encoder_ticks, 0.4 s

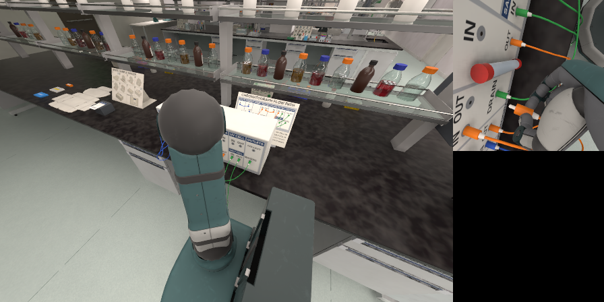R joints 55 5 134 9 154, 333 -392 996, 71 -57 -40, -46 5 -89, 1, tips 17 35 106, 18 57 108, 7 45 63. Torso joints 606. Base. Head -66 46. Camera -27 99 1559, 29 -64 -72, -91 -41 0
2677,2106,3578,2153,3804,1,17,35,106,18,57,108,7,45,63,606,0,0,2048,1299,2568

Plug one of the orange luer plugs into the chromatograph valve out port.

2679,2113,3569,2160,3798,0,19,43,103,20,50,104,7,45,63,606,0,0,2048,1301,2568
